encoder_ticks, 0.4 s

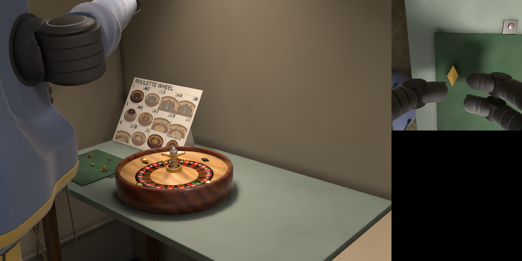R joints 100 -6 -122 92 -62 3 -140, 695 189 50, 10 -7 -99, 83 -54 12, 19, tips 0 -22 158, 15 20 160, -15 20 160. Torso joints 758. Base. Camera -903 -731 716, 93 22 -31, 22 -98 -3
3183,1984,659,3092,1347,2087,453,19,0,-22,158,15,20,160,-15,20,160,758,0,0,2048

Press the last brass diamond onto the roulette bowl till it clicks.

3176,1983,656,3088,1352,2081,453,19,0,-22,158,15,20,159,-15,19,159,758,0,0,2048
